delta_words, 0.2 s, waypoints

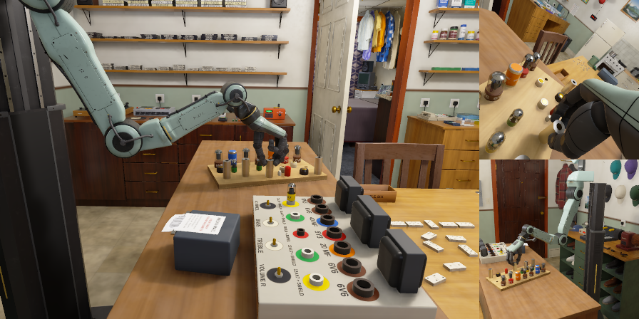R 106 311 1034, 5 100 1, 96 -5 27, 18, tips 20 37 148, 31 74 150, 8 74 150, -14 50 68. Base. Camera 388, 0 29 96, 100 -1 0

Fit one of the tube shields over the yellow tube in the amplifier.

R right 3 up 28 near 21 tipaway 0 close 15t501513496i499493498m500495498r500500500 B500500501
